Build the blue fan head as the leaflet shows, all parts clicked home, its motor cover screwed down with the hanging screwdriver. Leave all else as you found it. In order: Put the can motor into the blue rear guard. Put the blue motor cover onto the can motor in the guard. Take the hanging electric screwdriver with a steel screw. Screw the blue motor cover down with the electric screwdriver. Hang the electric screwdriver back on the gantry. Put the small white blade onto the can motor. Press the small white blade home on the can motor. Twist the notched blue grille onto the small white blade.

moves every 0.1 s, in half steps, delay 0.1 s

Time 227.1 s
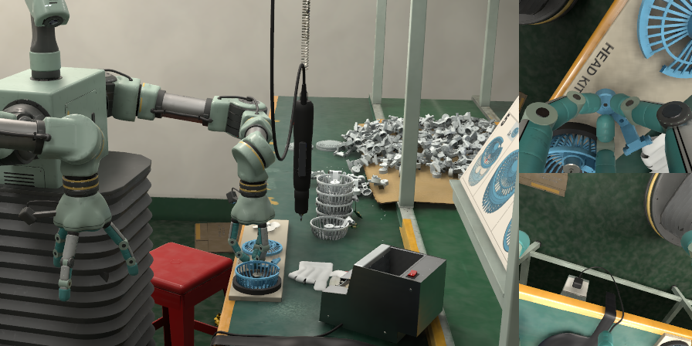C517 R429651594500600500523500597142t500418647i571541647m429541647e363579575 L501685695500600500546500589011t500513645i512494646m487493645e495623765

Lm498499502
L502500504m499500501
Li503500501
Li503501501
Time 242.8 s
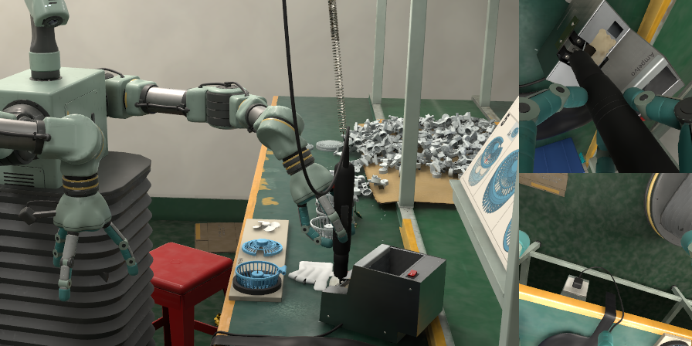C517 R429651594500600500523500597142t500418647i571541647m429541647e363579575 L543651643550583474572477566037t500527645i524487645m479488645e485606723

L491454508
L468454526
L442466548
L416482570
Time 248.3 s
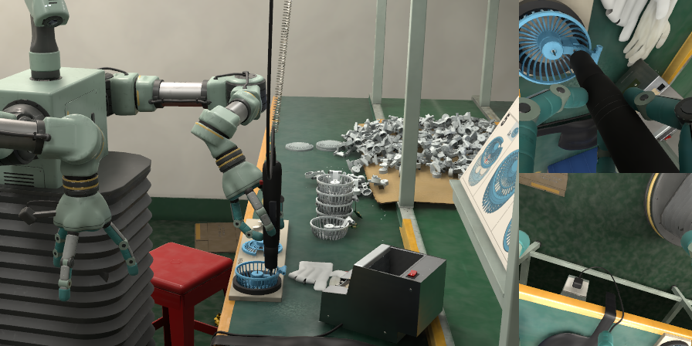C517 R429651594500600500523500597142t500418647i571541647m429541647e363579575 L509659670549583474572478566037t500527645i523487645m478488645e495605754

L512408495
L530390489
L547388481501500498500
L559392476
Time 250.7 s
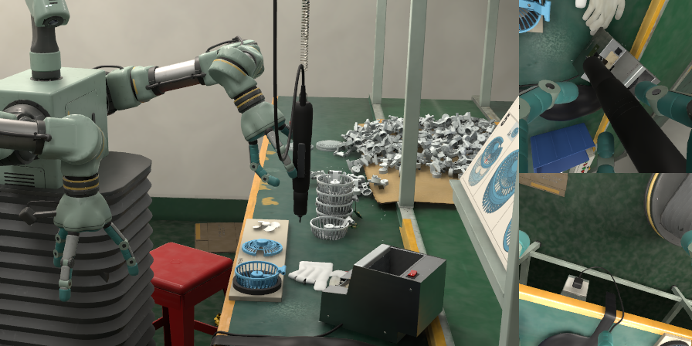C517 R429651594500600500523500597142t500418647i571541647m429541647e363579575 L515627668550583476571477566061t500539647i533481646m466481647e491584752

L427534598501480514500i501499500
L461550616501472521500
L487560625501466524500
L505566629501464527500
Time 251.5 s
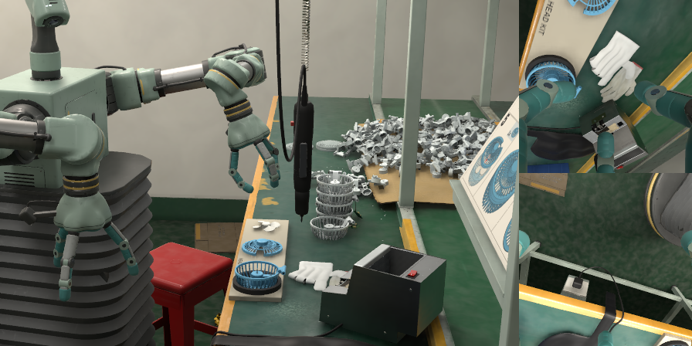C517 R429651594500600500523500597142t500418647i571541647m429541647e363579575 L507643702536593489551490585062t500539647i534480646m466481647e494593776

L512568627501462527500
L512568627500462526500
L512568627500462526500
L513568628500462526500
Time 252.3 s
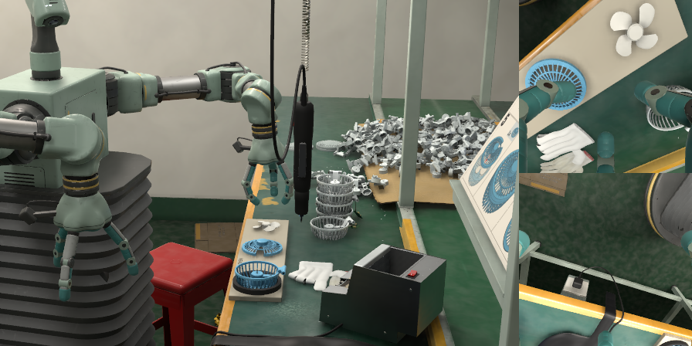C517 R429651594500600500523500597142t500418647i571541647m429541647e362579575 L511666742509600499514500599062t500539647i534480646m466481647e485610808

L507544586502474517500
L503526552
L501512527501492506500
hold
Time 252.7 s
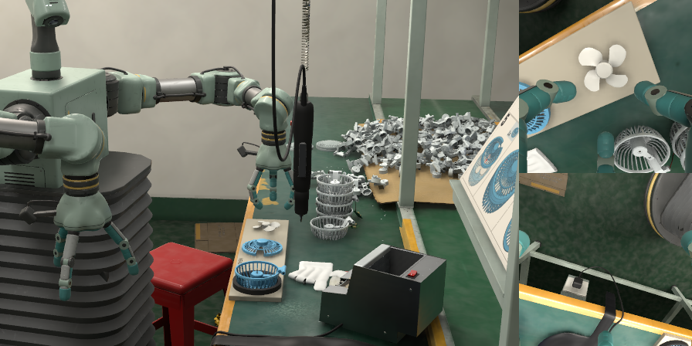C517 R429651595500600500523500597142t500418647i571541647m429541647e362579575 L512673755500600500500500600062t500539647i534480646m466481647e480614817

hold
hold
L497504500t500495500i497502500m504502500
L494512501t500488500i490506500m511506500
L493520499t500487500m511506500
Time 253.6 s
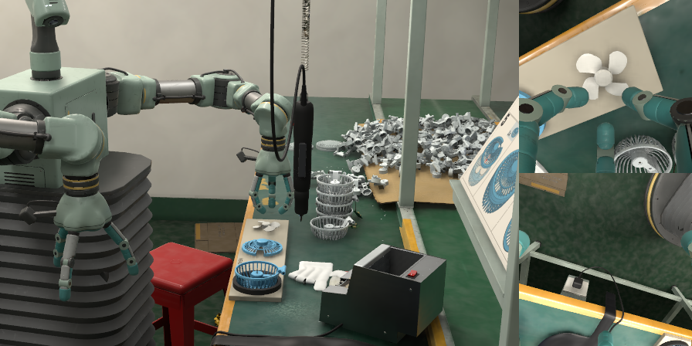C517 R429651594500600500523500597142t500418647i571541647m429541647e363579575 L511678755499600500499500600035t500525647i522487646m478488647e479617818

L494524501t500499500i498501500m501500500
L497524500t500501500
L497522500
L499522502498498499500
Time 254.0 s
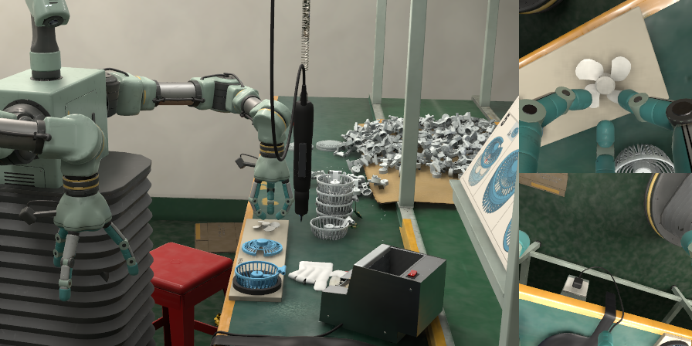C517 R429651594500600500523500597142t500418647i571541647m429541647e363579575 L511681755500600500499500600030t500523646i520488646m480488646e479619818

L499522502
L499524502
L499522502
hold
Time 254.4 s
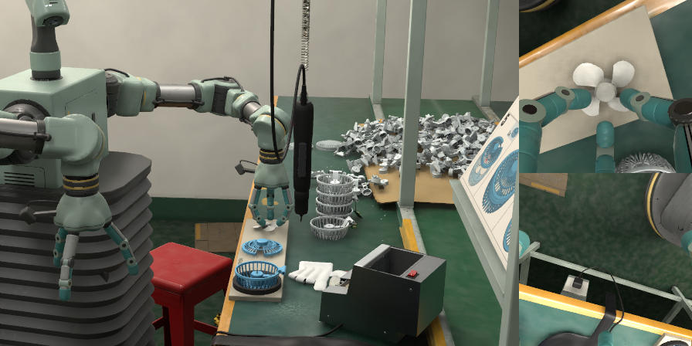C517 R429651594500600500523500597142t500418647i571541647m429541647e363579575 L511685755500600500498500600031t500524647i520488646m479488647e478621818

hold
hold
Lt500496500i497502500m504502500
Lt500495500i496503500m504503500
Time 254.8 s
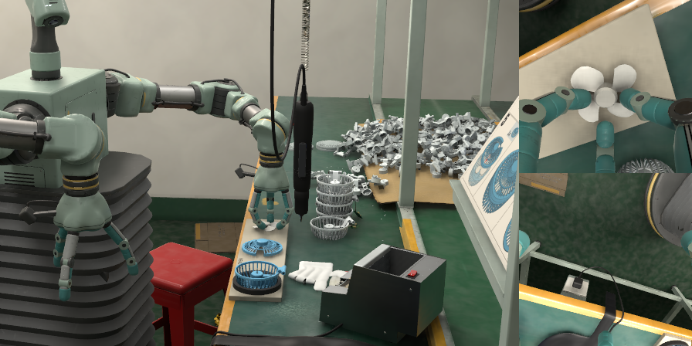C517 R429651594500600500523500597142t500418647i571541647m429541647e363579575 L511687755500600500498500600031t500524646i520488646m479488647e478622817

hold
Lt500497498i497502498m503502498
L497500500500500500500
Lt500495498i495503498m504502498
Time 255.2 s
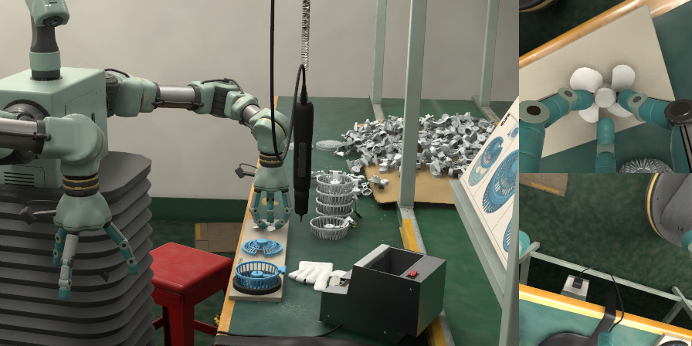C517 R429651594500600500523500597142t500418647i571541647m429541647e363579575 L511687755500600500498500600024t500522646i518489646m484491646e478622817

hold
hold
hold
hold
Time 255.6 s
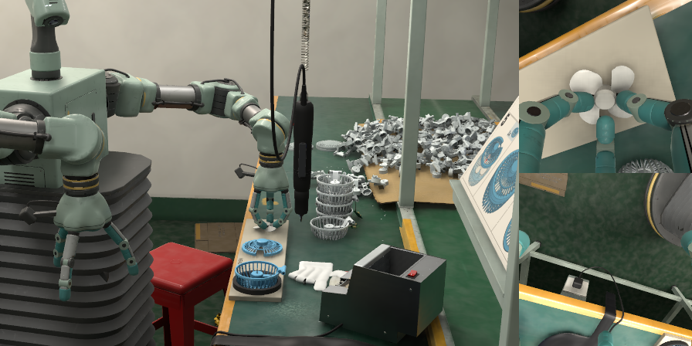C517 R429651594500600500523500597142t500418647i571541647m429541647e363579575 L511687755500600500498500600020t500520646i516489646m487492644e478622817

L500496500i498505499
L500480500e504484498
L500460497
L498436480500504500500
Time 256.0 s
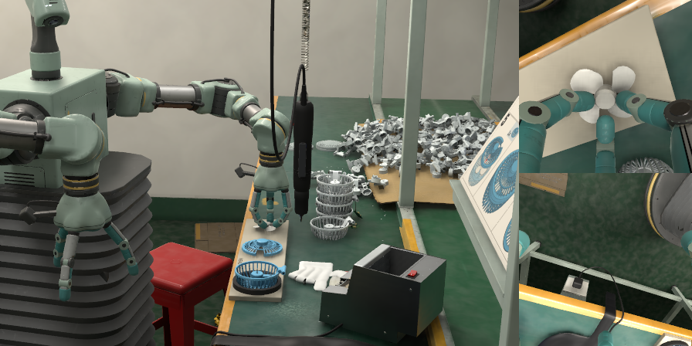C517 R429651594500600500523500597142t500418647i571541647m429541647e363579575 L511685755500600500498500600020t500520646i517489646m487493644e479620817

L495424456500508500500
L493440421500516500500
L490464393500520500500
L490486375500524500500
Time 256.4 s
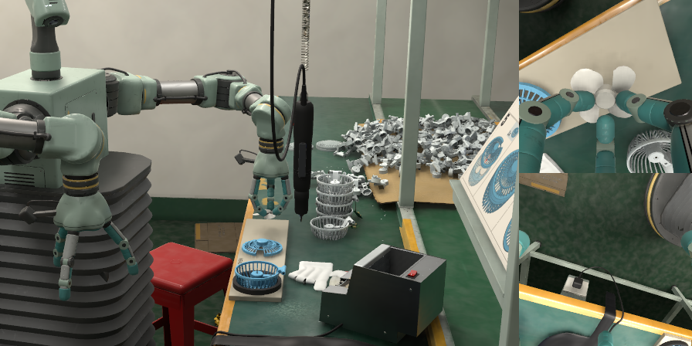C517 R429651594500600500523500597142t500418647i571541647m429541647e362579575 L510676747500600500503500600020t500520646i517489646m487493644e482616814

L488494368500524500500
L489496366500524500500
L489498366500524500500
L489498366500524500500t500498499i496503498
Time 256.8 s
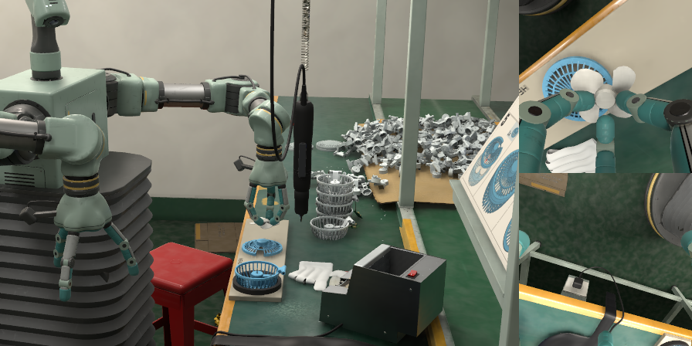C517 R429651594500600500523500597142t500418647i571541647m429541647e363579575 L509675724500600500517500598020t500520646i517489646m487493644e492616792

L489498366498524499500
L487498365498524499500
L489498366498524499500
L488498368498526499500
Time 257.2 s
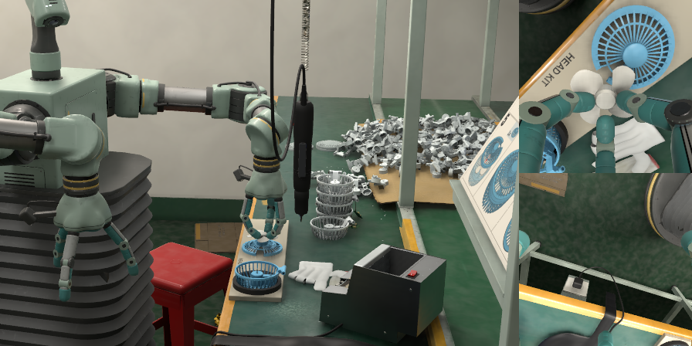C517 R429651594500600500523500597142t500418647i571541647m429541647e362579575 L507675705500600500529500596020t500520646i516489646m487493644e495616776

L488496368498524499500
L488496368498524499500
L488496373500524500500
L490496393500520500500
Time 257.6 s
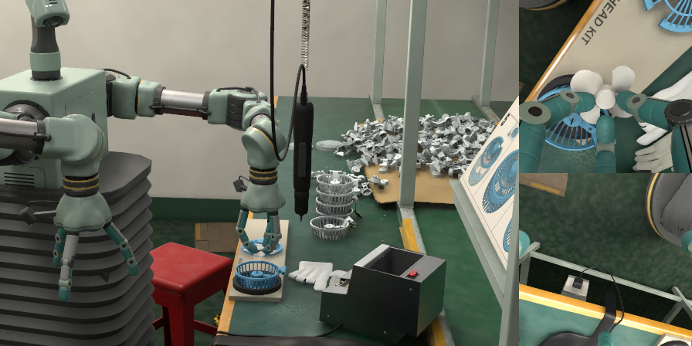C517 R429651594500600500523500597142t500418647i571541647m429541647e362579575 L506675683500600500541500591020t500520646i516489646m487493644e495615755

L492498418498516499500i498504498
L494498451
hold
hold
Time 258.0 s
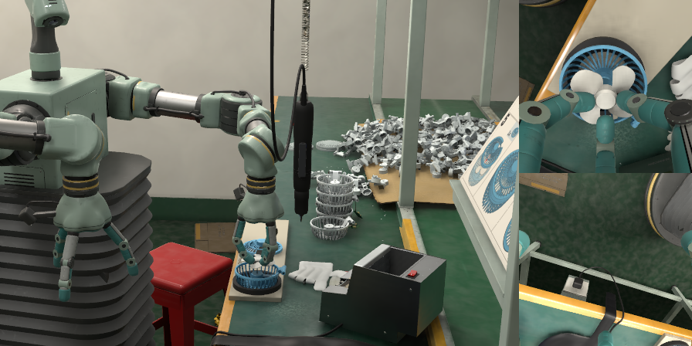C517 R429651594500600500523500597142t500418647i571541647m429541647e363579575 L504675670500600500549500587020t500520646i516490646m487493644e492614739

hold
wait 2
L499506502
L497516503
L497524503
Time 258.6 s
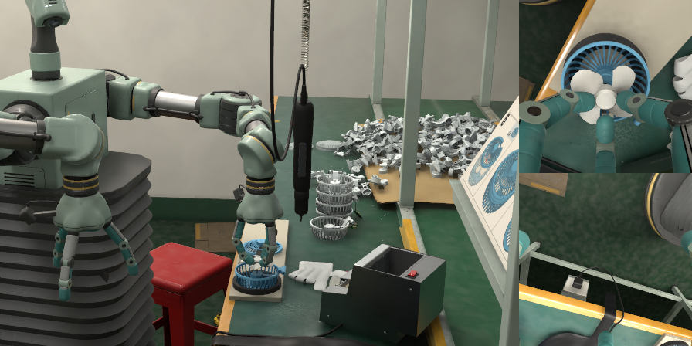C517 R429651594500600500523500597142t500418647i571541647m429541647e363579575 L504675669500600500549500587020t500520646i516490646m487493644e492615739

L497524503
hold
hold
hold
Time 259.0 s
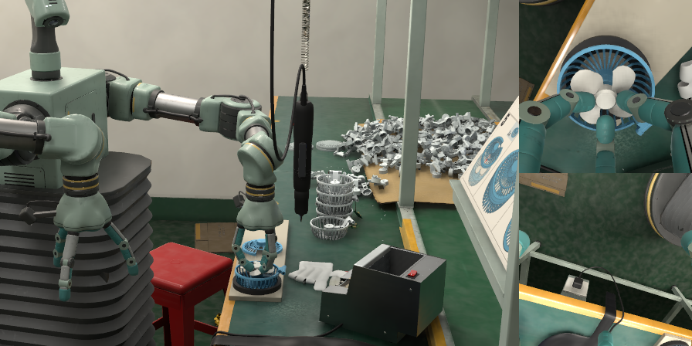C517 R429651594500600500523500597142t500418647i571541647m429541647e363579575 L504679669500600500549500587020t500520646i516490646m487493644e492617739

hold
Li499503499
L497498503500502500500t500499500i500501500
Lt500501500i501500500m499500500
L497498503500500500500t500502500i502499500m498499500
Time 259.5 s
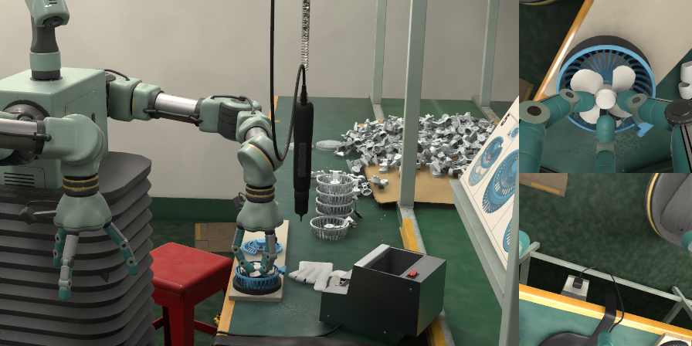C517 R429651594500600500523500597142t500418647i571541647m429541647e363579575 L504679669500600500549500587021t500520646i517489646m487493644e492617739

L500496503500492500500t500503500
L500494503500486500500t500502500m498499500
L500490503500476500500m497498500
L499488504500472500500i502500500m496497501
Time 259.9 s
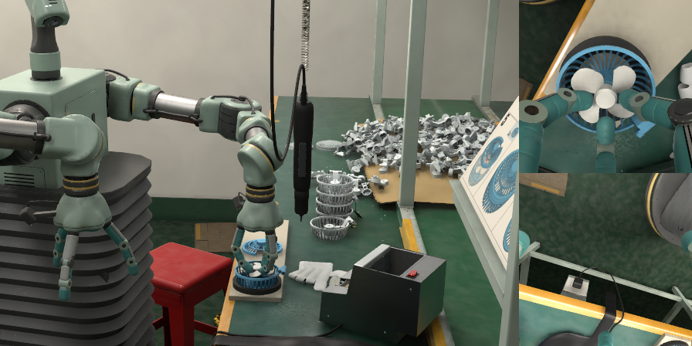C517 R429651594500600500523500597142t500418647i571541647m429541647e363579575 L504679670500600500546500589025t500523646i518489646m485492644e492617739

L494486511500472500500m496497502
L489486517500480500500i502499501m496498502
L487490515500488500500
L491492511
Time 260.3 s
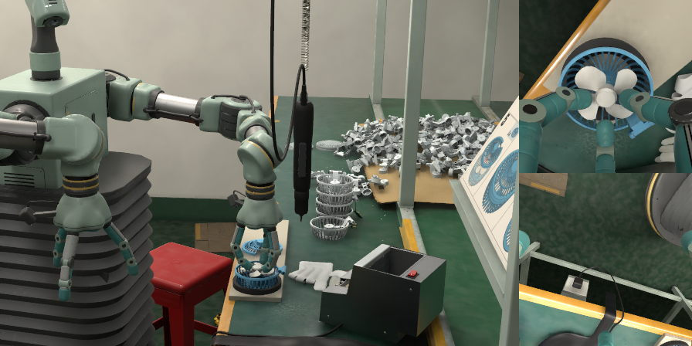C517 R429651594500600500523500597142t500418647i571541647m429541647e363579575 L504678671500600500534500594029t500523646i520488646m481489646e492617740

hold
hold
hold
Lt500497500i496503500m503502500
Lt500491500m504502500
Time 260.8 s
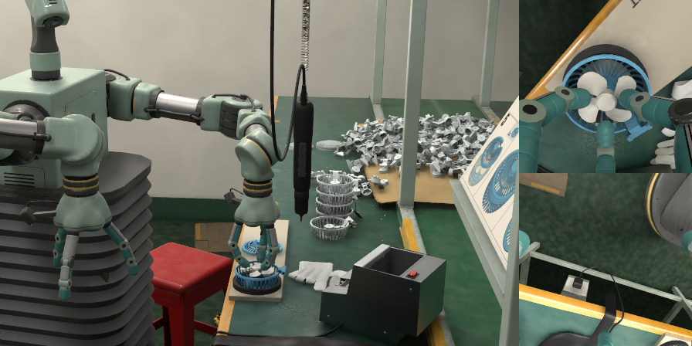C517 R429651594500600500523500597142t500418647i571541647m429541647e363579575 L503677672500600500532500595031t500523646i521488647m480489646e492616741

Lt500496501i495503500m504502500
Lt500496500i495503500m504502500
Lt500497500i495503500m504502500
Lt500499499i498501499m501501499
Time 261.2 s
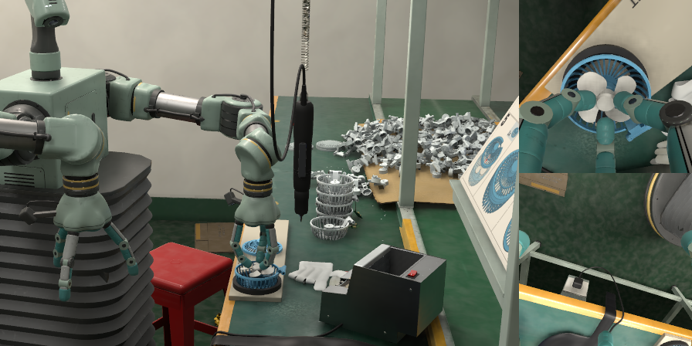C517 R429651594500600500523500597142t500418647i571541647m429541647e363579575 L503677672500600500532500595020t500517647i516491647m484491647e492616741

Lt500492496i490506494m510506494
Lt500499500i499501500m502501500
Lt500493497i491505495m509505496
Lt500486493i482510488m517510489
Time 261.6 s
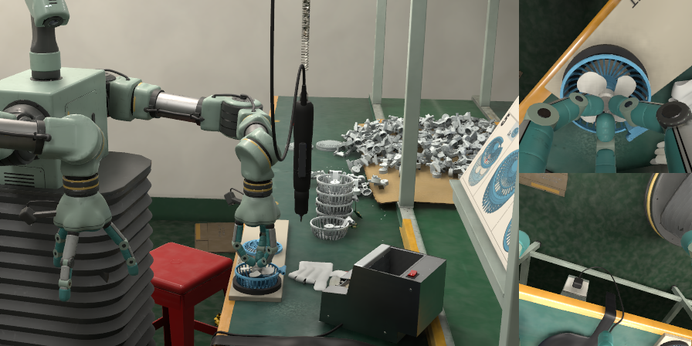C517 R429651594500600500523500597142t500418647i571541647m429541647e363579575 L503677672500600500532500595005t500512644i509495644m491495644e492616741

L499500502t500480488i475514480m524514481
L499504502t500504502i503498502m497498502
L499512502t500507504i508496505m493496505
L497516503i508496504m493496504
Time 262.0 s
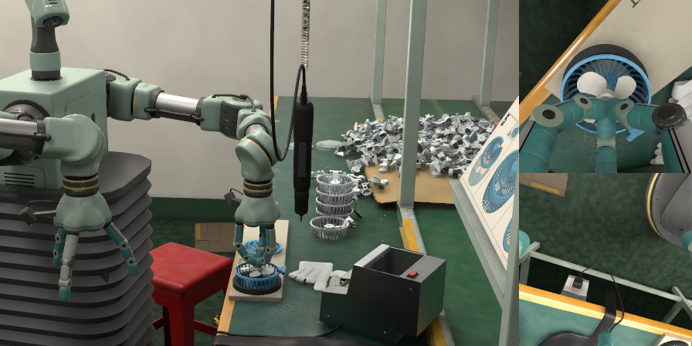C517 R429651594500600500523500597142t500418647i571541647m429541647e363579575 L503678671500600500532500595000t500509644i506497643m493497643e492617741

L497520503t500505503
Lt500505503i505497503m496497503
Lt500506503i505496503m496496503
L497510503m495496503
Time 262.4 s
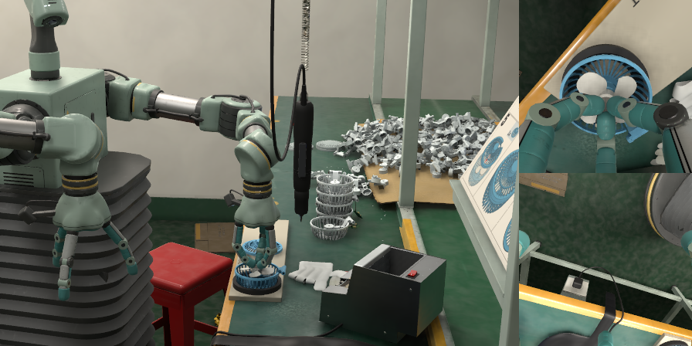C517 R429651594500600500523500597142t500418647i571541647m429541647e363579575 L503678671501600500532500595004t500510644i509495645m491495645e492617741

L497502503t500508504i506496504
Li507495504m494495504
L497502503t500509504m493495504
Lt500503502i507495504m496497502
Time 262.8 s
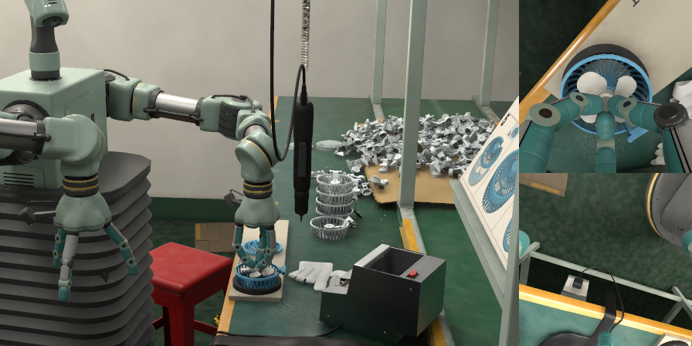C517 R429651594500600500523500597142t500418647i571541647m429541647e363579575 L503678671500600500532500595009t500514647i510495645m489493646e492617741

Lt500498499m501501499
Lt500496498i508495504m503502498
Li508494504
L499498502i509494504
hold
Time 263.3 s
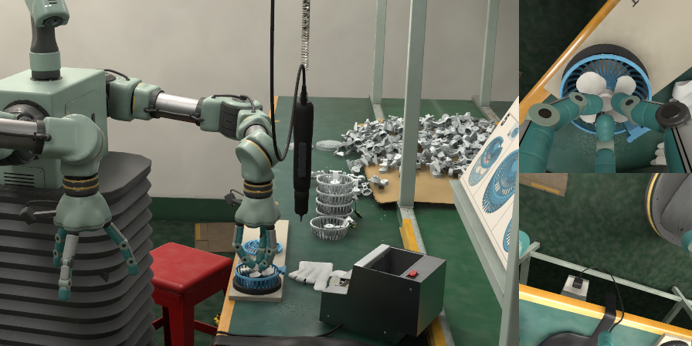C517 R429651594500600500523500597142t500418647i571541647m429541647e363579575 L503678671500600500532500595011t500514647i510494645m487492647e492617741

Li509494505
Li508495504
Li505497502
L497498503i499501499
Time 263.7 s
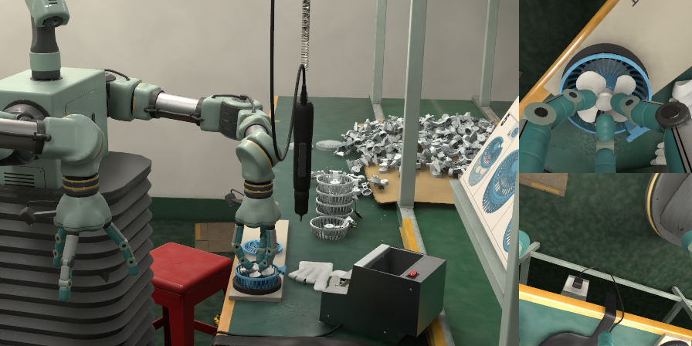C517 R429651594500600500523500597142t500418647i571541647m429541647e363579575 L503678671500600500532500595016t500514647i517490649m488492646e492617741

Li498501499
Li497502499
L500496503i497502499
Li497502499
L499496502t500502500i500500499m499500500
L497498503t500510500i508496499m491495500
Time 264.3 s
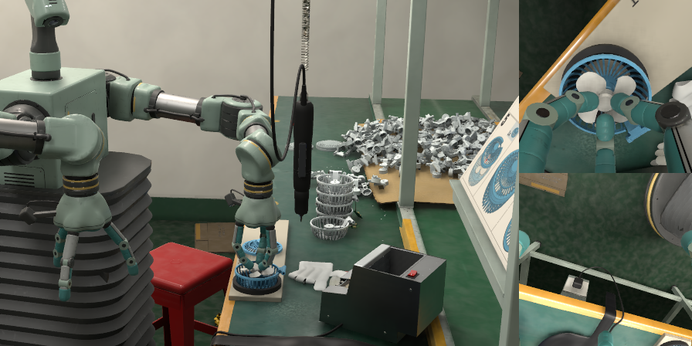C517 R429651594500600500523500597142t500418647i571541647m429541647e363579575 L503678671500600500532500595013t500514647i513492648m488492646e492617741

L496502502t500511500i510495499m490494500
hold
L497502503m496498500
L497484503500502500500
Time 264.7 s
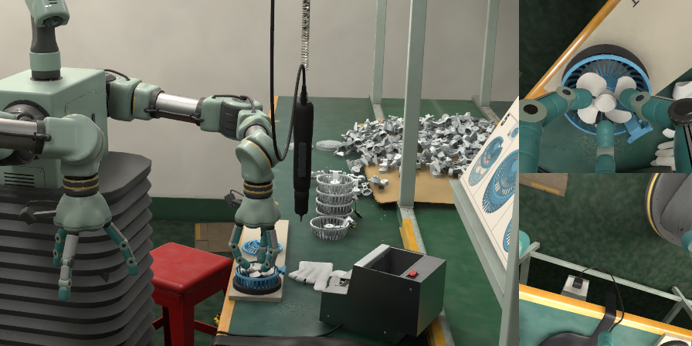C517 R429651594500600500523500597142t500418647i571541647m429541647e363579575 L503678671500600500532500595034t500525647i522488646m479487646e492617741

L498464506500504500500
L500456516500522500500
L500464531500548500500
L501480545500572500500
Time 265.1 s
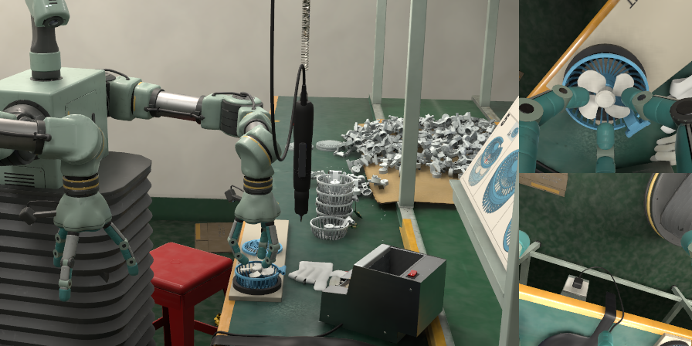C517 R429651594500600500523500597142t500418647i571541647m429541647e363579575 L503675672500600500534500594035t500526647i523487646m478487646e492614742

L502492554500584500500
L502496557500590500500
L501498555500590500500
L501498555500592500500
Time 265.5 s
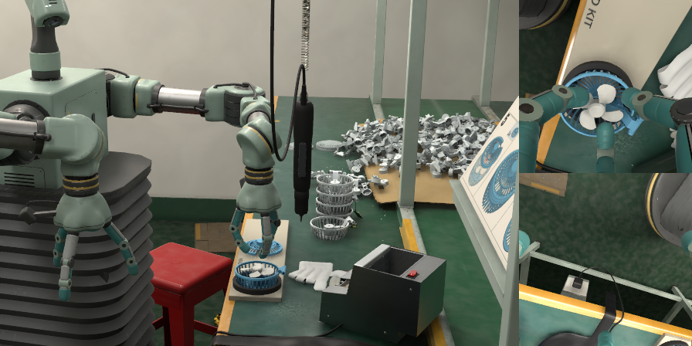C517 R429651594500600500523500597142t500418647i571541647m429541647e363579575 L504673679500600500569500572035t500526647i523487646m478487646e494610749

L501498555500590500500
L502498557500590500500
L502498557500590500500
L502498557500592500500
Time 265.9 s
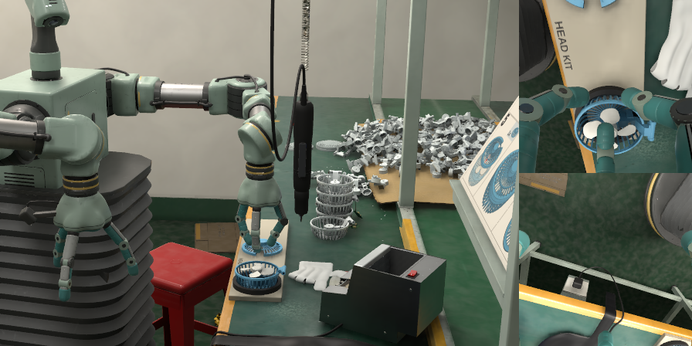C517 R429651594500600500523500597142t500418647i571541647m429541647e362579575 L504673688500600500595500530035t500526647i523487646m478487646e495607757

L502500557500592500500
L502498557500592500500
L504498555500590500500
L501498555500590500500
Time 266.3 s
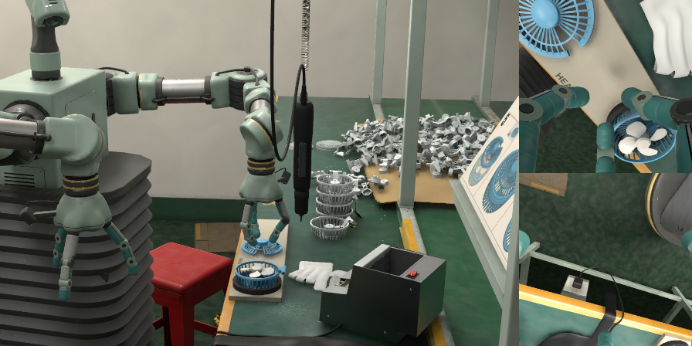C517 R429651594500600500523500597142t500418647i571541647m429541647e362579575 L505673697500600500596500474035t500526647i523487646m478487646e495603768

L501498555500590500500
L501498555500590500500
L502500557500592500500
L504498555500592500500
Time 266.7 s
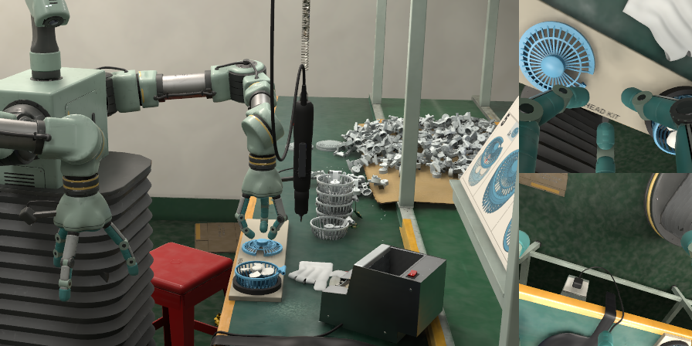C517 R429651594500600500523500597142t500418647i571541647m429541647e362579575 L505673705500600500576500436035t500526647i523487646m478487646e495601774

L502498557500592500500
L501498555500590500500
L501498555500588500500
L502498548500578500500
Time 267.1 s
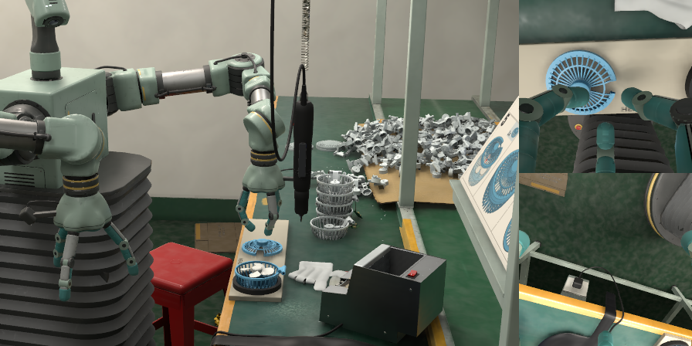C517 R429651594500600500523500597142t500418647i571541647m429541647e362579575 L506673714500600500530500405035t500526647i523487646m478487646e493597783

L501500540500564500500
L501498527501544498500
hold
hold
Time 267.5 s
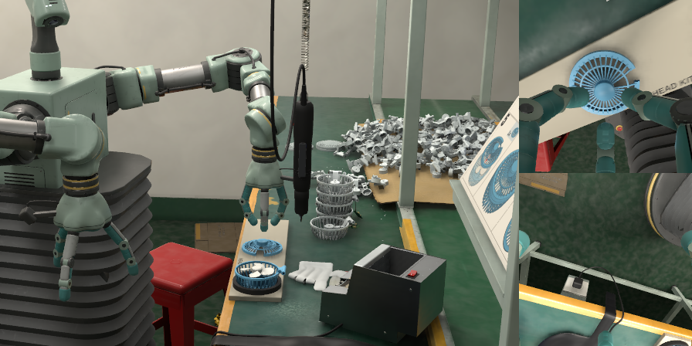C517 R429651594500600500523500597142t500418647i571541647m429541647e362579575 L507673720500600500498500400035t500526647i523487646m478487646e492596787

hold
hold
L497512503i499500500m501500500
L495526503499498502500t500497499i497502499m504502499
L492544504t500499500i499500500m501500500
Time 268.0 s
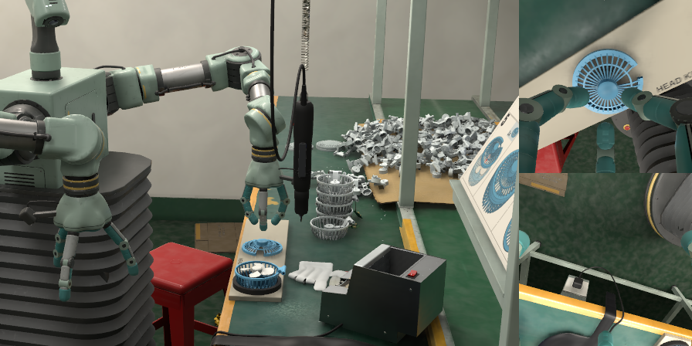C517 R429651594500600500523500597142t500418647i571541647m429541647e362579575 L507673721500600500494500400035t500526647i523487646m478487646e492596787

L492552501500496500500
L493550502
L494540501t500501500
hold
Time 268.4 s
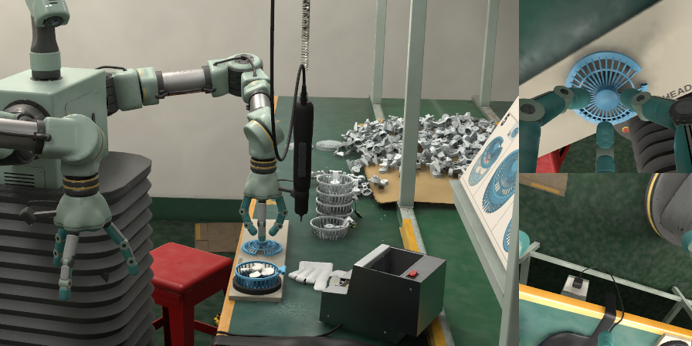C517 R429651594500600500523500597142t500418647i571541647m429541647e362579575 L506682721500600500496500400033t500525646i521488646m479488646e493602786

L499510502m499500500
hold
hold
Lt500497500i497502500m502502500
Lt500496500m503502500
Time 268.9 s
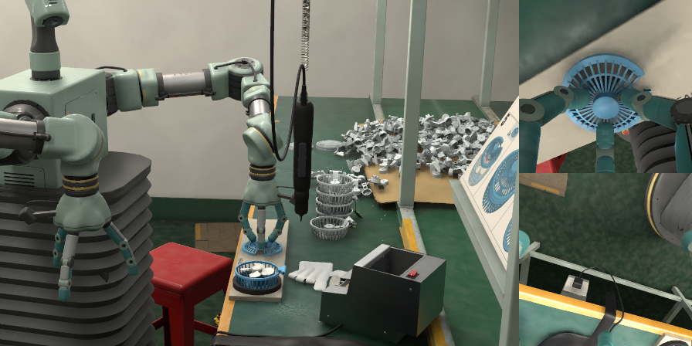C517 R429651594500600500523500597142t500418647i571541647m429541647e363579575 L505684721500600500496500400033t500525646i521488646m479487646e493602786

Li497502500
Lt500496500i496502500m503502500
Lt500496500m503502500
Lt500496500i496502500m503502500
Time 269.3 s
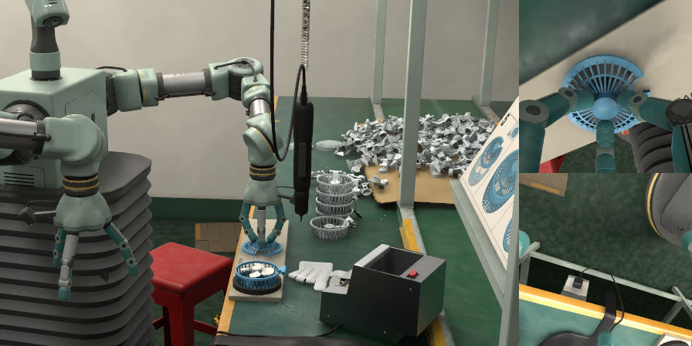C517 R429651594500600500523500597142t500418647i571541647m429541647e363579575 L506684720500600500496500400026t500521646i518490646m482489646e493603786

Lt500495500i501500500m504502500
Lt500498499i498502499m502501499
Lt500495498i493504497m506504497
Lt500495497i492505496m507504496
L497498503t500494498i492504497m507504497
L497482503t500494498
L497460500500498500500
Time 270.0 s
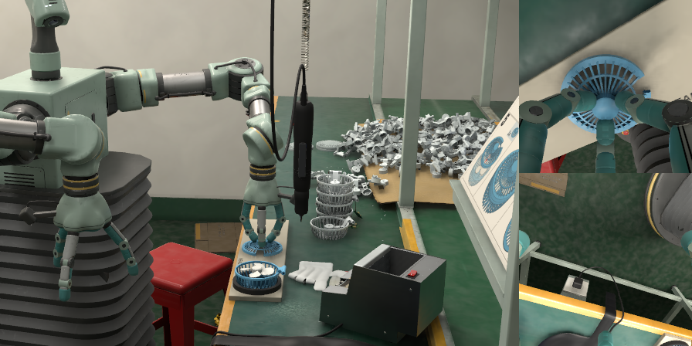C517 R429651594500600500523500597142t500418647i571541647m429541647e363579575 L506684721500600500496500400021t500519646i516491646m483490646e493602786

L498432490500488500500
L498416475500474500500
L496430452500454500500
L497456432500436500500
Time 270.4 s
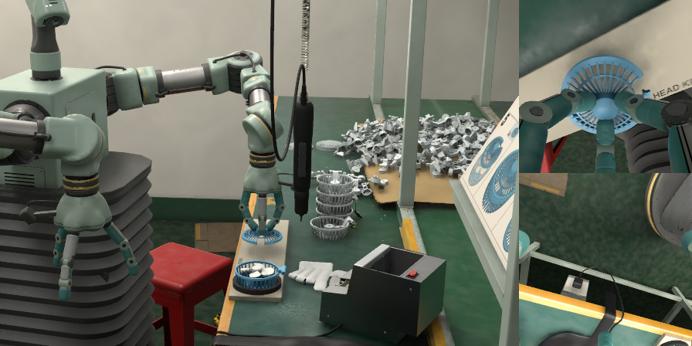C517 R429651594500600500523500597142t500418647i571541647m429541647e362579575 L505673717500600500507500400021t500518646i516490646m483490646e493596784

L494482420499424502500
L495494412499416502500
L495498412500416500500
L493498411500414500500
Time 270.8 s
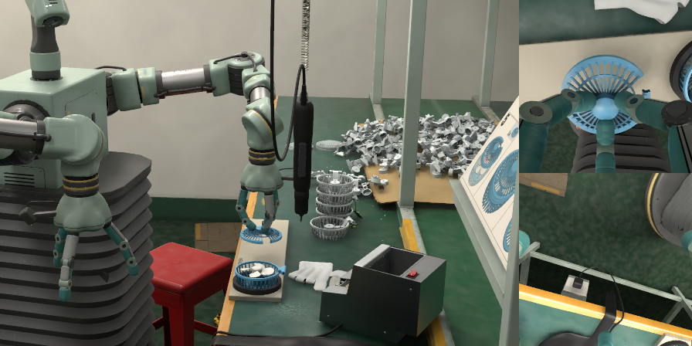C517 R429651594500600500523500597142t500418647i571541647m429541647e363579575 L505671706500600500543500410021t500518646i516490646m483490646e494597776

L493498414500416500500
L492496413498414499500
L495498412498416499500
L495496412498416499500
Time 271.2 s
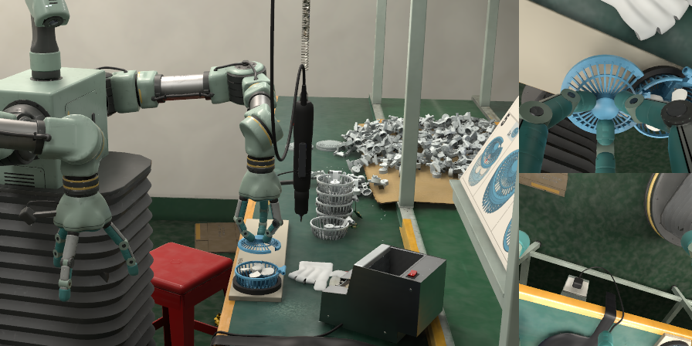C517 R429651594500600500523500597142t500418647i571541647m429541647e362579575 L504671690500600500583500444021t500518646i516490646m483490646e495601759

L495498412500416500500
L494498417500420500500
L493498430498430499500
L495498446498446499500
